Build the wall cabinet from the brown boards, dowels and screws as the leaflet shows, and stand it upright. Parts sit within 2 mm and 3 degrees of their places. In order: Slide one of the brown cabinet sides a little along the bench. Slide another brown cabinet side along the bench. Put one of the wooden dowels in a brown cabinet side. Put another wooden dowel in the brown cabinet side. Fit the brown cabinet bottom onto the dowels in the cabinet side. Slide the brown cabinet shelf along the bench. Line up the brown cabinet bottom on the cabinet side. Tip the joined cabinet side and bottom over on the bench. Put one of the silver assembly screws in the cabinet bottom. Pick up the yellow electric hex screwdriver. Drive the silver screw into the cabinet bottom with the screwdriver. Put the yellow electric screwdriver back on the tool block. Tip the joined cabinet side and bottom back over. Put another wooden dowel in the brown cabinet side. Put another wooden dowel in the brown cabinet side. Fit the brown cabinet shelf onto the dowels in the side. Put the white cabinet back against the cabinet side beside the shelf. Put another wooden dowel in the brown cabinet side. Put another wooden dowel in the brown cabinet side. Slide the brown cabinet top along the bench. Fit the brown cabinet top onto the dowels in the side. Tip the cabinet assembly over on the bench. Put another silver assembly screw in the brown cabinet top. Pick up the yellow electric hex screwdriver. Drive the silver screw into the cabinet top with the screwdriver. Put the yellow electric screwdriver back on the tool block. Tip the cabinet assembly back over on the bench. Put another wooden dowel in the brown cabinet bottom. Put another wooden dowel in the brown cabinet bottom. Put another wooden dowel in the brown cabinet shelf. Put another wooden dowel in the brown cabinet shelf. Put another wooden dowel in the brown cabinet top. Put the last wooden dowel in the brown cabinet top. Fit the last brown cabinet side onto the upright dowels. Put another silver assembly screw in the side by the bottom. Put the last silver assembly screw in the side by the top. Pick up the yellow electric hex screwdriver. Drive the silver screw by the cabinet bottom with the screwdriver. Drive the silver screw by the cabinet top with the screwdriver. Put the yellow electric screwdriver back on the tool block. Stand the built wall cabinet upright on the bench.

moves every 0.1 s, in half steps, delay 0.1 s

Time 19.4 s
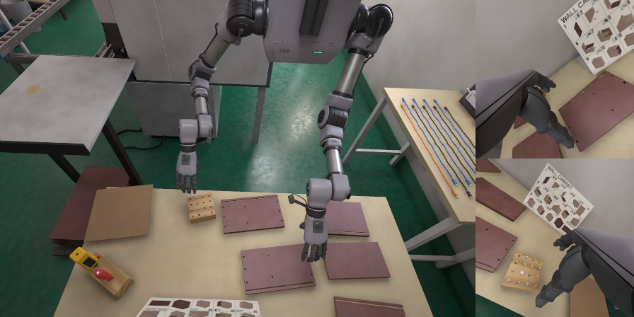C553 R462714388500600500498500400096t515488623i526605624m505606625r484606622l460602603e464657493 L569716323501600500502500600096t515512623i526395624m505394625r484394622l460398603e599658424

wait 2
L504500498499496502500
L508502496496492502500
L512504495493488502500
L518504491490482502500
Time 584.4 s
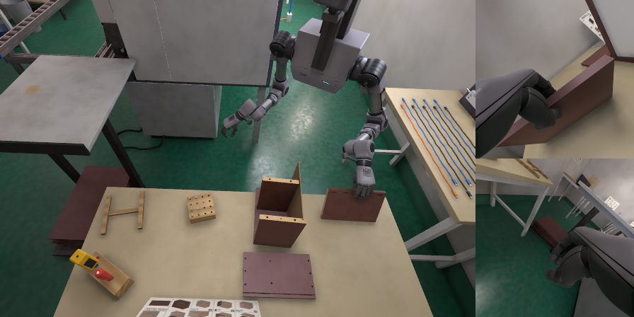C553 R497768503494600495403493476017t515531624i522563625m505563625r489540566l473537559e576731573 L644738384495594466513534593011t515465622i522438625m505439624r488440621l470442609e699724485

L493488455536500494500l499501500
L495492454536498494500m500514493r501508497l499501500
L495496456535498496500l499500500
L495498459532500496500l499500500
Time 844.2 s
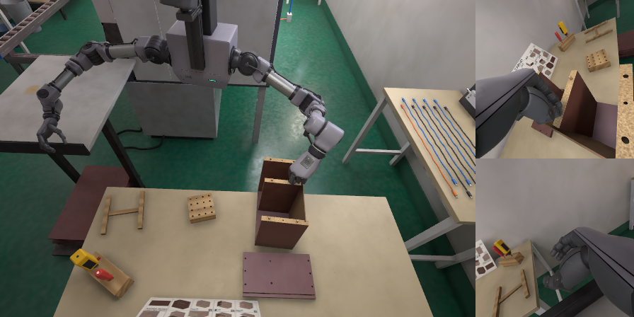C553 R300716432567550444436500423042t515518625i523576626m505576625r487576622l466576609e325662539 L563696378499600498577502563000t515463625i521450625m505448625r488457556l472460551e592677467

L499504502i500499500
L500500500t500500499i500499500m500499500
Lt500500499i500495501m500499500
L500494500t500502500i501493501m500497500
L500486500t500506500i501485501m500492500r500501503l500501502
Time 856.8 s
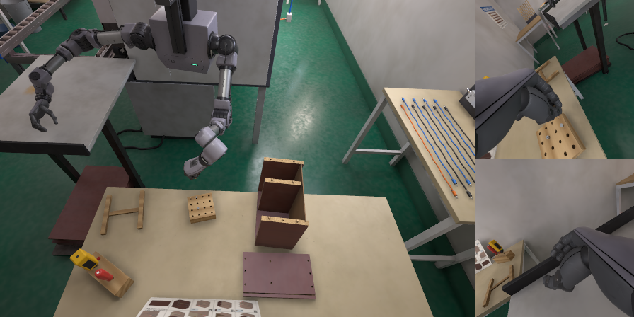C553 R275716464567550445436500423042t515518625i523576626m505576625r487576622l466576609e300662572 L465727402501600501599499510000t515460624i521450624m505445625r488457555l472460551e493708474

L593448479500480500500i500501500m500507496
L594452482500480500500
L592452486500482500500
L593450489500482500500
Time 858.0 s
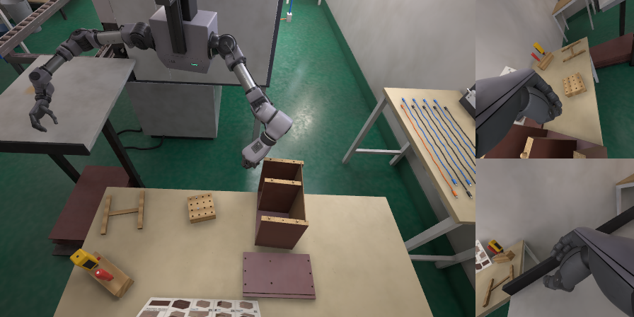C553 R275716464567550445436500423042t515518625i523576626m505576625r487576622l466576609e300662572 L525695398500600501586499551000t515460624i521450625m505445625r488457555l472460551e543688477

L586462531499480502500
L578472531500482500500
L547498519500490500500
L516518506500496500500
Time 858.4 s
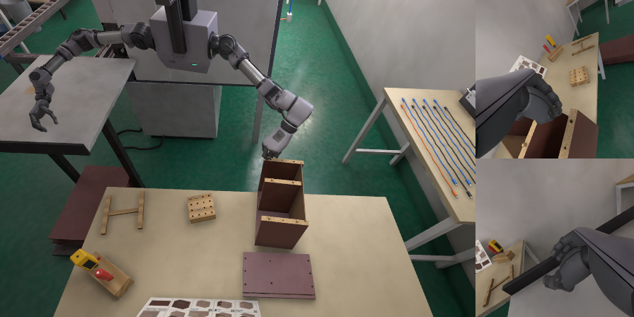C553 R275716464567550445436500423042t515518625i523576626m505576625r487576622l466576609e300662572 L543688404500600500578500563000t515460624i521450625m505445625r488457555l472460551e557680487

L500518500
hold
hold
hold
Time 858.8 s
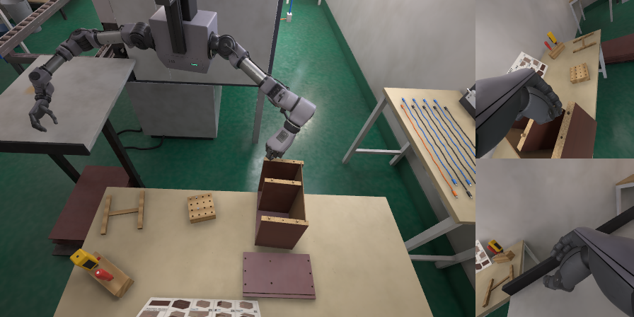C553 R275716464567550445436500423042t515518625i523576626m505576625r487576622l466576609e300662572 L543691405500600500577500563000t515460624i521450625m505445625r488457555l472460551e557681488

hold
L498510512
L499518520
L501518517
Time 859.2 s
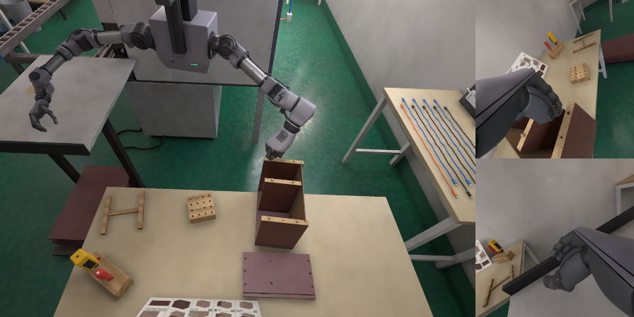C553 R275716464567550445436500423042t515518625i523576626m505576625r487576622l466576609e300662572 L543692406500600500577500563000t515460624i521450625m505445625r488457555l472460551e560680492

L502512507
L500510500
L500508500
L500506500
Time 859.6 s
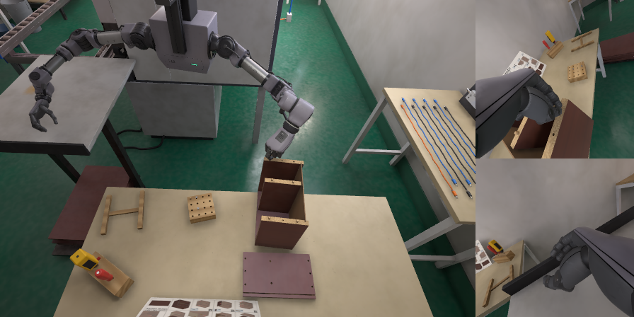C553 R275716464567550445436500423042t515518625i523576626m505576625r487576622l466576609e300662572 L543695408500600500577500563000t515460624i521450625m505446624r488457555l472460551e562680494

hold
hold
hold
L501506498
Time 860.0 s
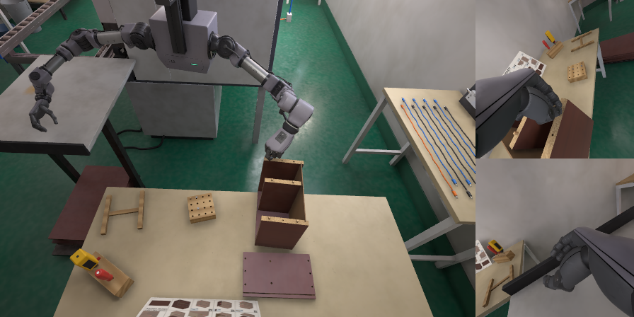C553 R275716464567550445436500423042t515518625i523576626m505576625r487576622l466576609e300662572 L543695408500600500577500563000t515460624i521450625m505446624r488457555l472460551e562680494

L501510498t500495499m500505498
Lt500498500i500501500m500502500
Lt500500499i500499500m500499500
L503502500t500500499
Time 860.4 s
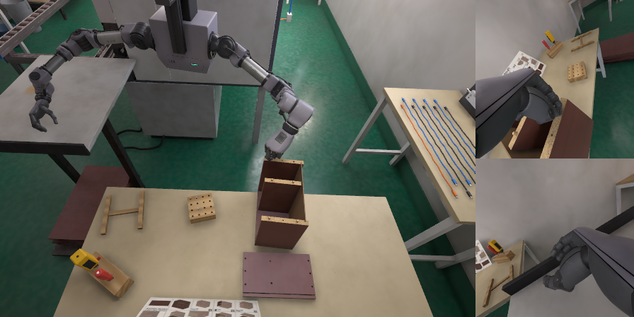C553 R275716464567550445436500423042t515518625i523576626m505576625r487576622l466576609e300662572 L543696407500600500577500563000t515461624i521450625m505445625r488457555l472460551e562681494

Lt500500499i500498500m500498500
L501498498t500501500i500498500
L501496498t500503500i500496500m500497500
L501488498t500507500i501490500m500493500r500501503l500501502
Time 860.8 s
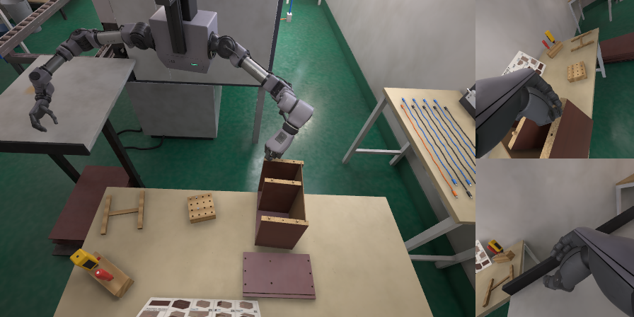C553 R275716464567550445436500423042t515518625i523576626m505576625r487576622l466576609e300662572 L543696408500600500577500563003t515463623i521447625m505443625r488457555l472460551e562681494

L500478497i501488500r500503506l500502505
L492478491t500504501m500497501r500503507l501502506
L484486484i500497501r500501506l500501505
L484498484i500501501r500500504l500500503
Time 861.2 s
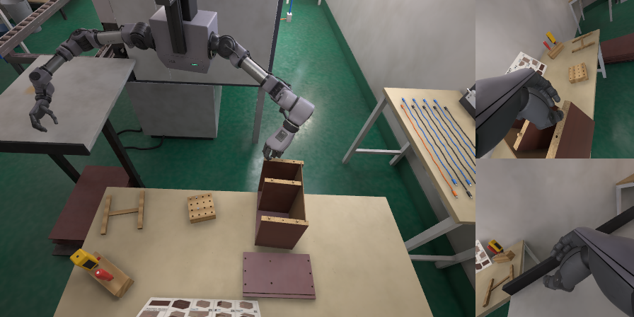C553 R275716464567550445436500423042t515518625i523576626m505576625r487576622l466576609e300662572 L542692406500600500577500563017t515469624i522436625m505437625r489460563l473462557e558681490

L489506488r500500503l500500502
L495512496
L497516500
L496520502
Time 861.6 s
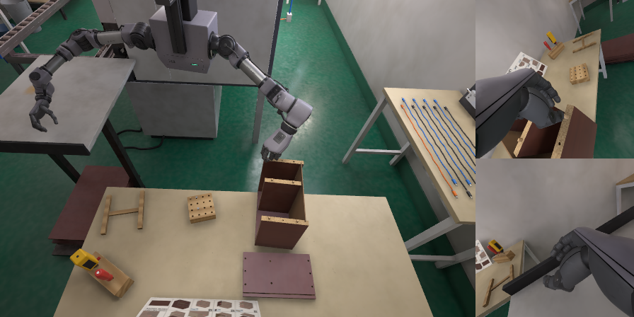C553 R275716464567550445436500423042t515518625i523576626m505576625r487576622l466576609e300662572 L541693404500600500577500563017t516469624i522437626m505437625r489460566l473462559e556683488

L496524502t499499500
L495526503
L495530503
L495532503
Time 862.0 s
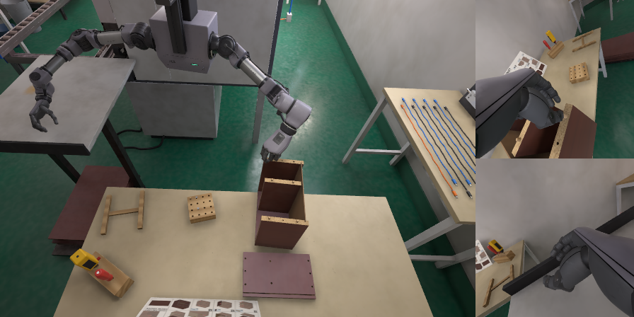C553 R275716464567550445436500423042t515518625i523576626m505576625r487576622l466576609e300662572 L541694405501600500577499563016t515468624i522437626m505437625r489460566l473462559e557683490

L495536503
L493538505
L492540504
L492542504
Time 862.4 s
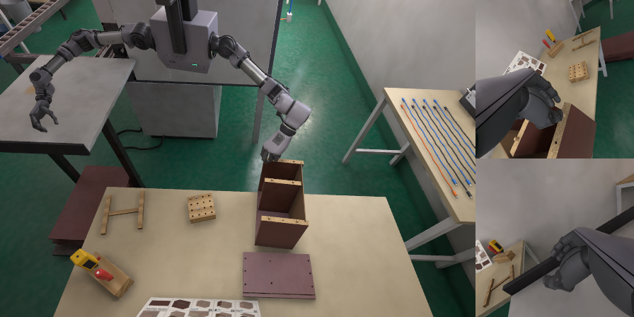C553 R275716464567549445436500423042t515518625i523576626m505576625r487576622l466576609e300663572 L541696405502600500577499564015t515467623i522437626m505437625r489460566l473462559e557684491

L491542505t500502502
hold
hold
Lt501503502
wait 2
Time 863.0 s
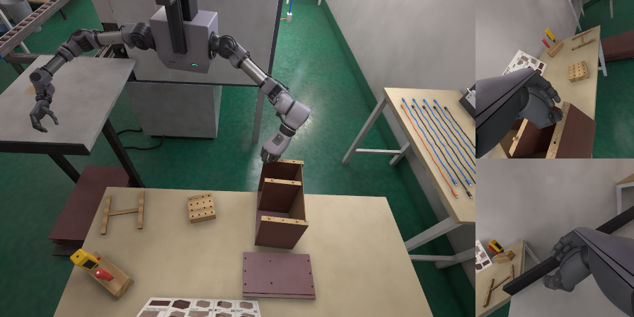C553 R275716464567549445436500423042t515518625i523576626m505576625r487576622l466576609e300663572 L541696405502600500577499564015t514467624i522437626m505437625r489460566l473462559e558684491

L493530502t501504502
L494518500
L496504499t502504502
L495488496t502505502i500499500m500499500
L487476494
